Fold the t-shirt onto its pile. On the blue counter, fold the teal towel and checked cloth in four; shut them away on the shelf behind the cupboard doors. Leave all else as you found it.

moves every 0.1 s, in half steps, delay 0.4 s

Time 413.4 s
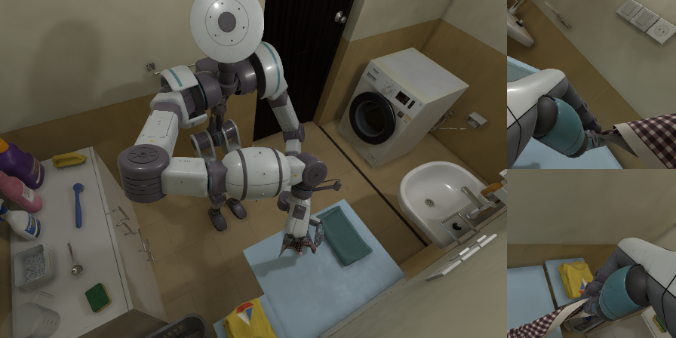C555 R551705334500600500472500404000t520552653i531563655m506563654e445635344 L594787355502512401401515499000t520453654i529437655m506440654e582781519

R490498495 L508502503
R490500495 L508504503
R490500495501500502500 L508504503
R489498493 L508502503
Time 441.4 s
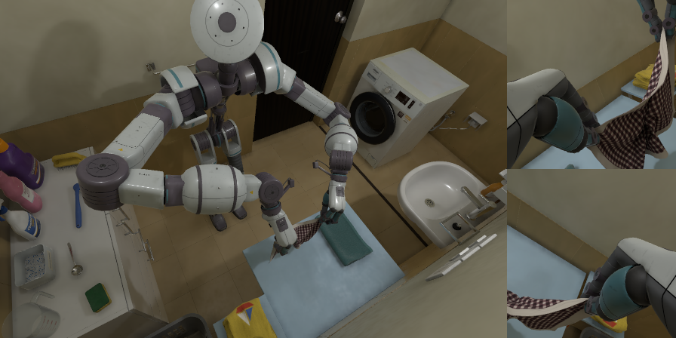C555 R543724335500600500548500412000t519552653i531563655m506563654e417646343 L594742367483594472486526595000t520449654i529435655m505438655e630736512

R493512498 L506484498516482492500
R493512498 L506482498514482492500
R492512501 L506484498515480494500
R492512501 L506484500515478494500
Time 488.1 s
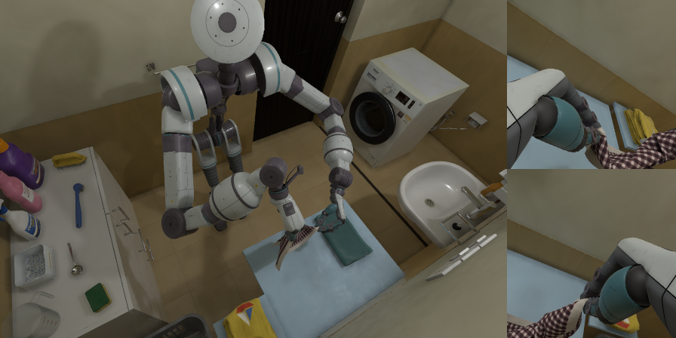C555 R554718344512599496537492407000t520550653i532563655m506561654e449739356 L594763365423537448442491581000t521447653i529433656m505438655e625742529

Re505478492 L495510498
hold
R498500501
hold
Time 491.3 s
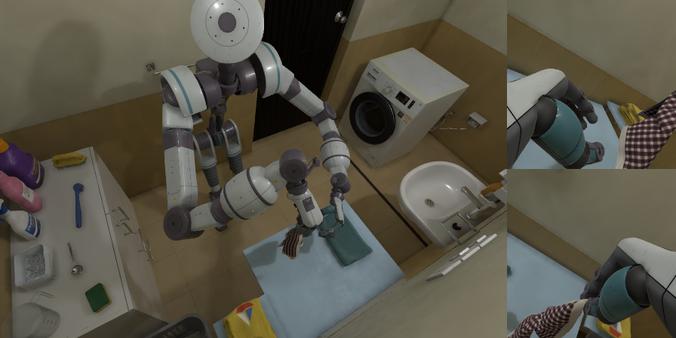C555 R561707345500600501548501412000t520550653i532562655m505561654e456719347 L596771368421536451450506586032t521468653i530416654m506416654e618751530

hold
hold
hold
hold
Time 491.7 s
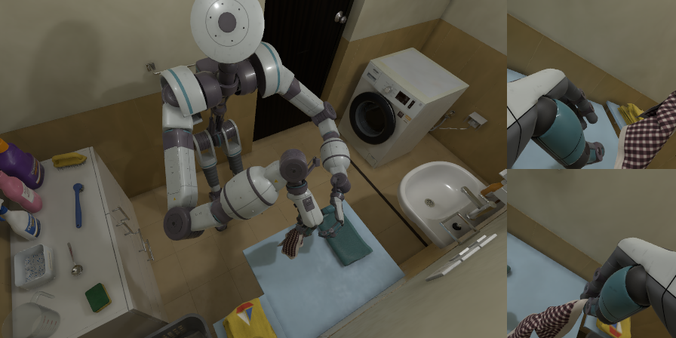C555 R561707345500600501548501412000t520550653i532562655m505561654e457719347 L596771368421536451450506586032t521468653i530416654m506416654e618751530

hold
hold
hold
hold
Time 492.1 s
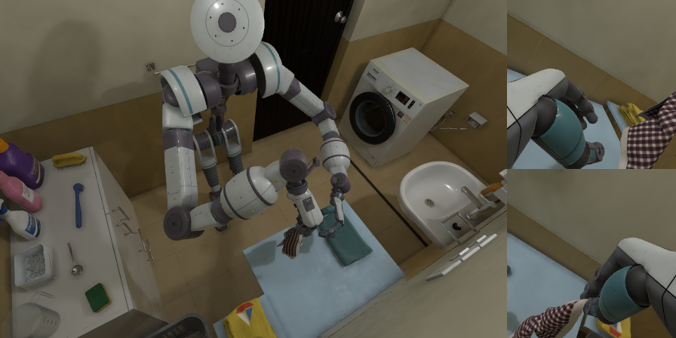C555 R561707345500600501548501412000t520550653i532562655m505561654e457719347 L596771368421536451450506586032t521468653i530416654m506416654e618751530

hold
hold
hold
hold
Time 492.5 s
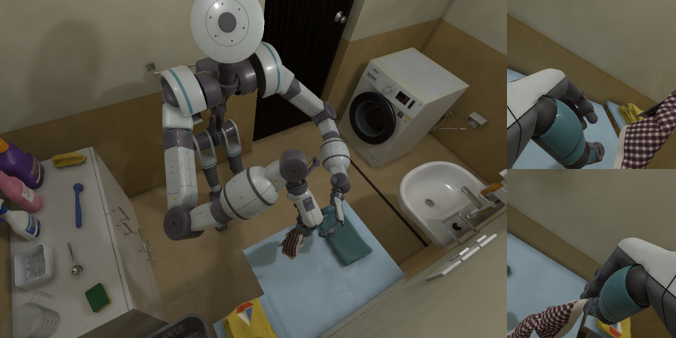C555 R561707345500600501548501412000t520550653i532562655m505561654e457719347 L596771368421536451450506586032t521468653i530416654m506416654e618751530

hold
Le513482499
Le532460499
L503500501e540448498
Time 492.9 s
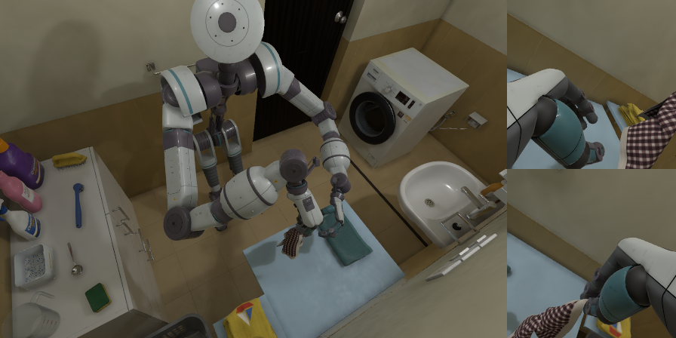C555 R561707345500600501548501412000t520550653i532562655m505561654e457719347 L596771368421536451450506586032t521468653i530416654m506416654e618751530

Le537450497
Le534452494
Le531454492
L501502502502500499500e527458492
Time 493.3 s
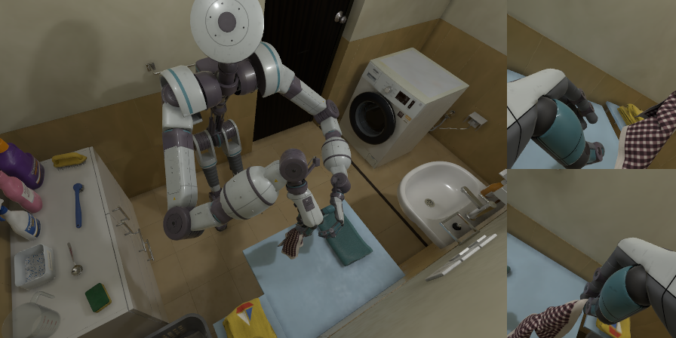C555 R561706345500600500548501412000t520550653i532562655m505561654e456718347 L596771368421536451450506586032t521468653i530416654m506416654e621747530

Le522462491
Le520464490
Le518468491
L501502502e516470492
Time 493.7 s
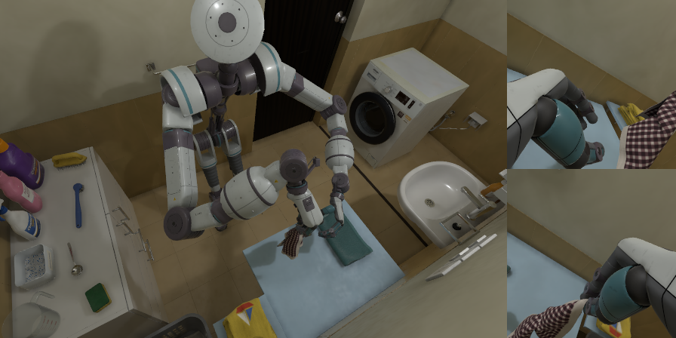C555 R561707345499600501548501412000t520550653i532562655m505561654e457719347 L596771368421536451450506586032t521468653i530416654m506416654e628738529

R502500499500502500500 L496500512504492499500
R502500499498506501500e498484494 L491498527507484495500
R503500501498508501500e494476489 L486496537507478495500
R503498501499510498500e493470488 L485494540507476495500
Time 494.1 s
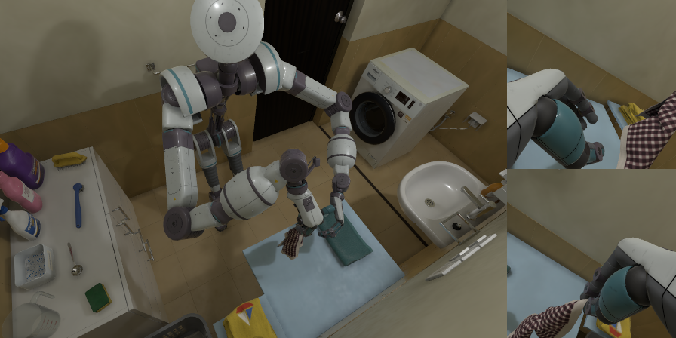C555 R561707345500600501548501412000t520550653i532562655m506561654e456719347 L596771368421537451450506586032t521468653i530416654m506416654e632730527

R504498500499510498500e496474491 L483498541509476496500e530414501
R504498500500510500500e498474490 L486496537509478495500e525420499
R506498500500508500500e499472492 L488498537509478495500
R504502500500510500500e498474490 L486500537509478496500
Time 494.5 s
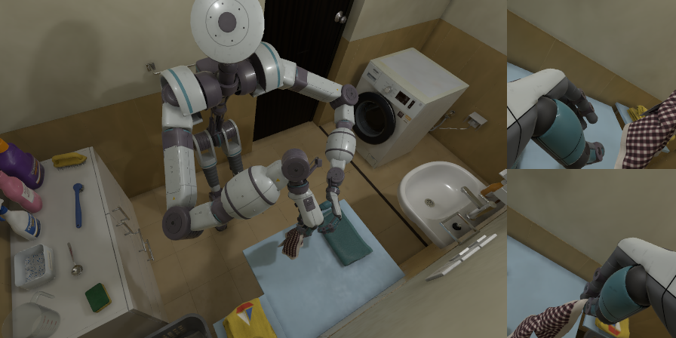C555 R562707345499600500544500410000t520550653i532562655m506561654e456716346 L594771373428540443440504580032t521468653i530416654m506416654e637720530

R504498500500510500500e498472490 L484498538509478496500
R504498500500510500500e499470492 L484498536509478495500
R506496500499512498500e499464492 L483498530507478495500
R506502500500514500500e500460489 L481498524506478498500
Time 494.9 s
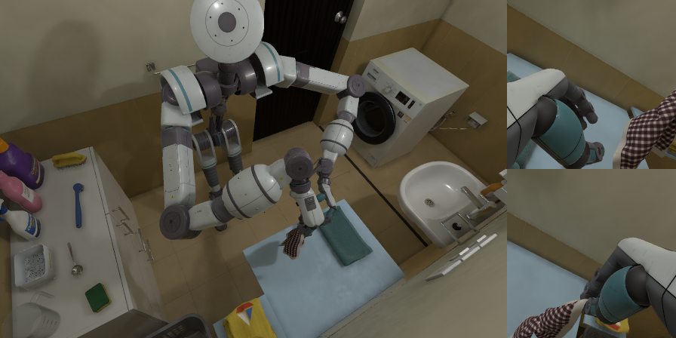C555 R563707345500600500538500408000t520550653i532563655m506561654e456711344 L592771380440545434427502568032t521468653i530416654m506416654e642705531

R508502499500516500500 L480500516502478499500
R508498499500518500500 L479500508499478498500
R511496500499520498500 L479500501497478499500
R511498500500522500500 L477502496496476501500
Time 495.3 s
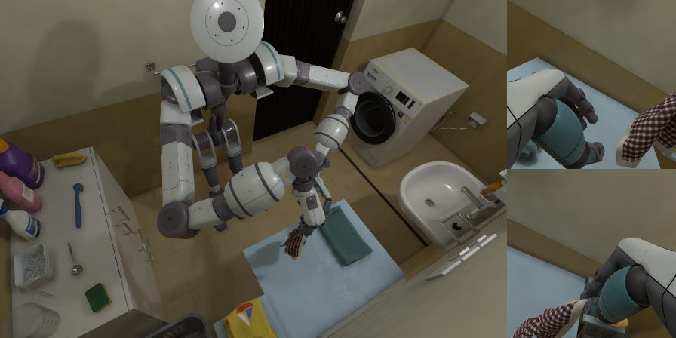C555 R564706345500600500530500405000t520550653i532563655m506560654e456704342 L589771387452551428417501555032t521468653i530416654m506416654e642702533

R513500501500524500500 L476504492494476502500
R513498499498526501500 L475504490492476501500
R513498499500526500500 L477504491492476501500
R513498499500524500500 L479504491492476501500
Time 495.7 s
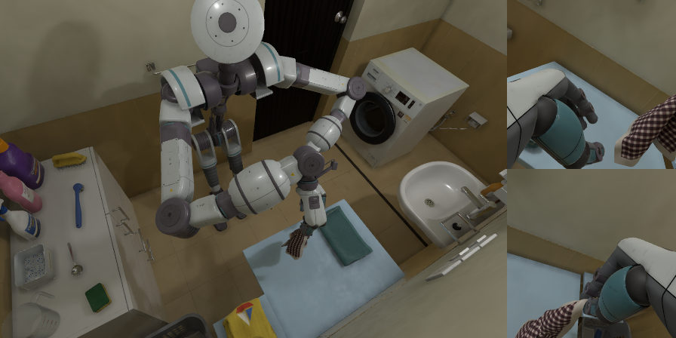C555 R566707345500600500517500402000t521550653i532563655m506560654e457694340 L586771388465550421409501541032t521468653i530416654m506416654e642706530

R513498501499524498500 L477504490492476501500
R513498501499524498500 L475506490494476500500
R513498499500526500500 L477504490493478503500
R513498499498526501500 L479504489493478503500
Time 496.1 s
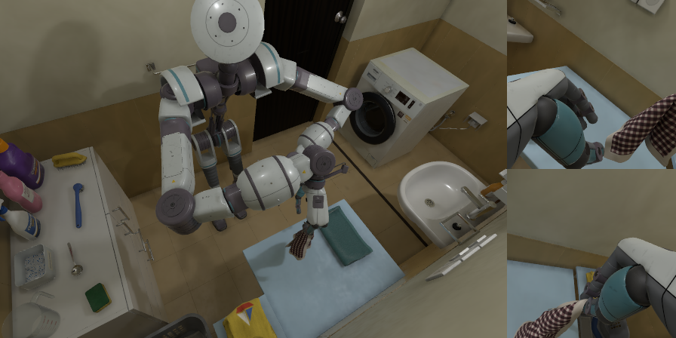C555 R568707345500600500499500400000t521550653i532563655m506560654e460680339 L582771387478546414403501525032t521468653i530416654m506416654e639716521

R513496499498524501500 L481504488492478501500
R513498501500524500500 L481502488491478499500
R511498500500524500500 L483504489491480499500
R511498500500522500500 L487506488491484499500e465550475
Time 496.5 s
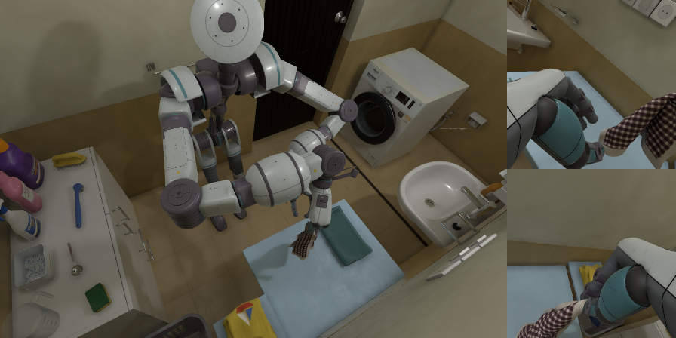C555 R571707345500600500481500402000t521550653i532563655m506560654e465668340 L578772384492541409400501509032t521468653i530416654m506416654e635727511

R511498500500522500500 L489506487489486500500e465550486
R511500502500522500500 L491506488489486498500e464548490
R511498502500522500500 L493504488489488498500e464544490
R511498502500522500500 L493506488489488498500e465544492
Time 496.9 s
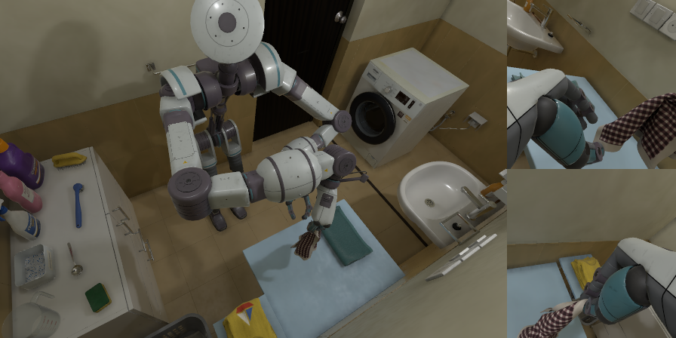C555 R574707346500600500465500406000t521550653i532563655m506560654e471658343 L575773382506536407400501494032t521468653i530416654m506416654e628737502

R511500500500522500500 L493506488489490498500e465544492
R511498500497522499500 L493504488489488498500e465542492
R511500500498520501500 L492504486489488498500e463540493
R511498500500520500500 L493504488489488498500e460538491
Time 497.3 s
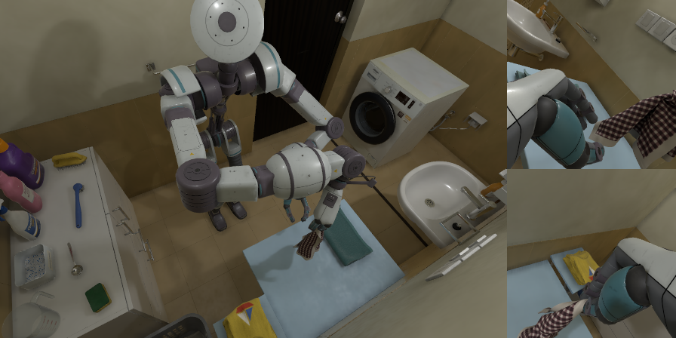C555 R576707346500600500450500413000t521550653i532563655m506560654e477651346 L574773380514529405401501485032t521468653i530416654m506416654e621746500

R511500500500522500500 L493506488489490498500e461538493
R509500501500522500500 L493506488489490498500e463536493
R507498502500514500500 L495504491491492499500e472526494
R504498500500506500500
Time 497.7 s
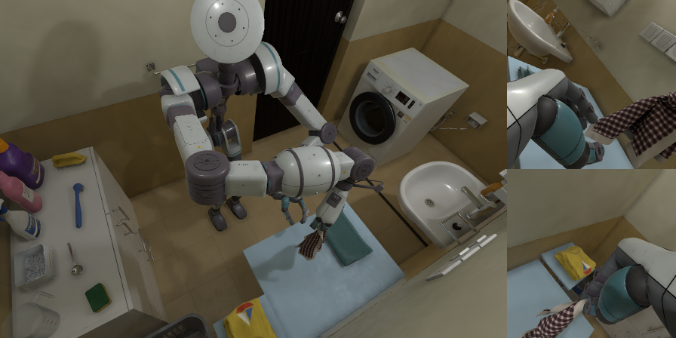C555 R578707346500600499438499422000t521550653i532563655m506560654e482646349 L573774377523521405403501477032t521468653i530416654m506416654e614755498

R500500500
hold
hold
hold
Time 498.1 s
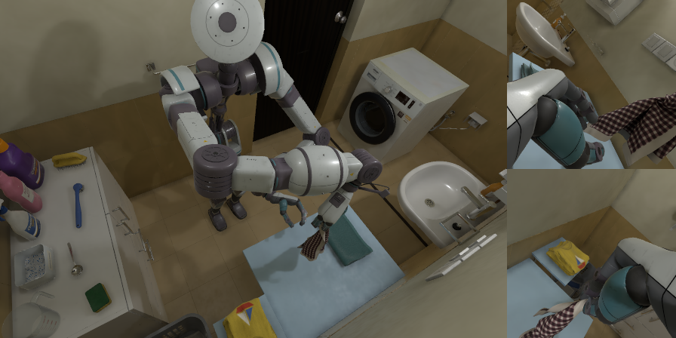C555 R580707346500600500428500430000t521550653i532563655m506560654e487643352 L572775375529514405404500471032t521468653i530416654m506416654e607762497

hold
hold
hold
hold
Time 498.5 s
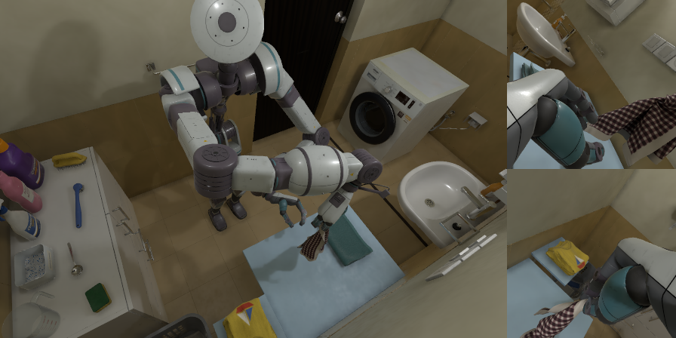C555 R580707346500600500428500430000t521550653i532563655m506560654e487642352 L572775375529514405404500471032t521468653i530416654m506416654e607762497

hold
hold
hold
hold
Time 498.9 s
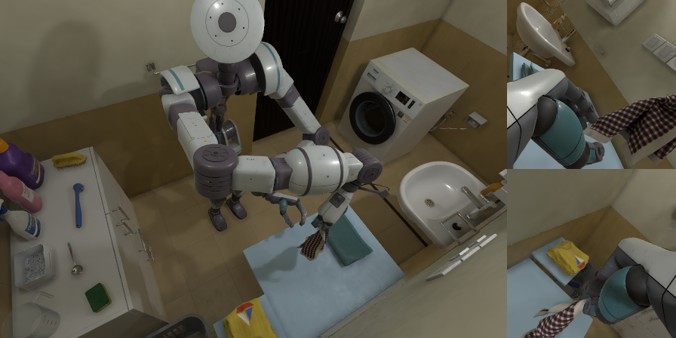C555 R580707346500600500428500430000t521550653i532563655m506560654e487642352 L572775375529514405404500471032t521468653i530416654m506416654e607762497

hold
hold
hold
hold
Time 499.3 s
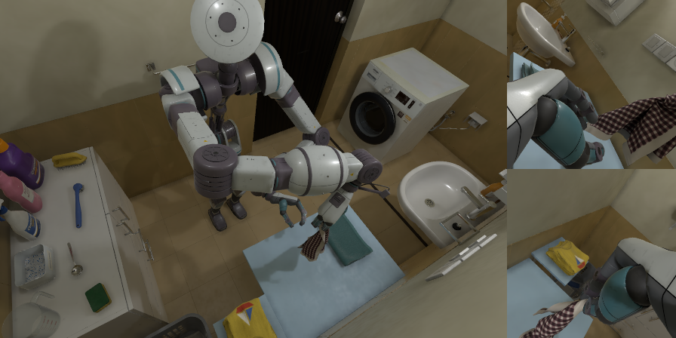C555 R580707346500600500428500430000t521550653i532563655m506560654e487642352 L572775375529514405404500471032t521468653i530416654m506416654e607762497

hold
hold
hold
hold
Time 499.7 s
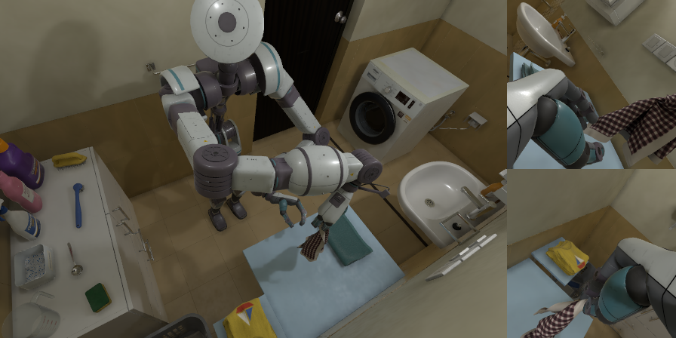C555 R580707346500600500428500430000t521550653i532563655m506560654e487642352 L572775375529514405404500471032t521468653i530416654m506416654e607762497

hold
hold
hold
hold
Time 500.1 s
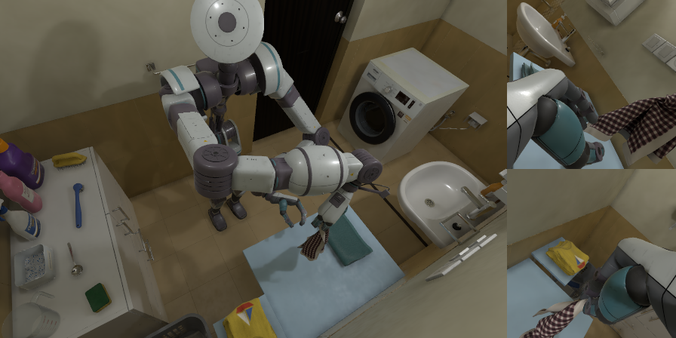C555 R580707346500600500428500430000t521550653i532563655m506560654e487642352 L572775375529514405404500471032t521468653i530416654m506416654e607762497

hold
hold
hold
hold
hold
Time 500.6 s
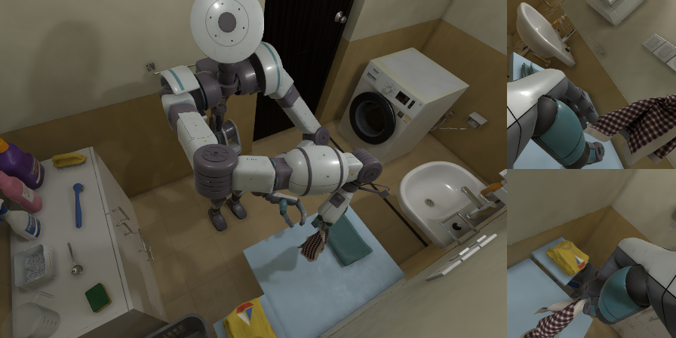C555 R580707346500600500428500430000t521550653i532563655m506560654e487642352 L572775375529514405404500471032t521468653i530416654m506416654e607762497

hold
hold
hold
hold
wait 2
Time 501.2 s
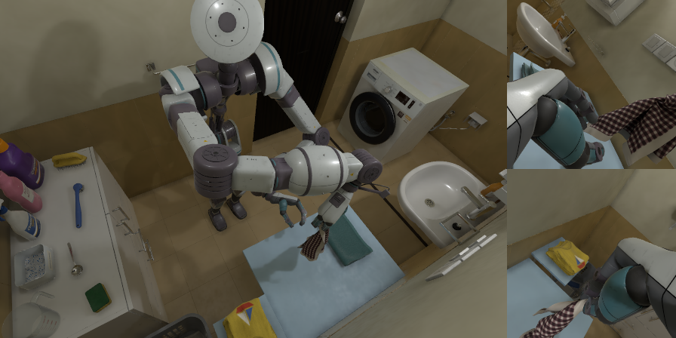C555 R580707346500600500428500430000t521550653i532563655m506560654e487642352 L572775375529514405404500471032t521468653i530416654m506416654e607762497

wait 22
L497500497500498500500t500502500i500498500m500498500e489510500
L495498491500494500500t500503500i500497500m500497500e475520497
L489498489497490499500m500497500e464528490
L488496485497488499500e458530484
L485500482497488499500e452534482
L484496480497486499500e448534477
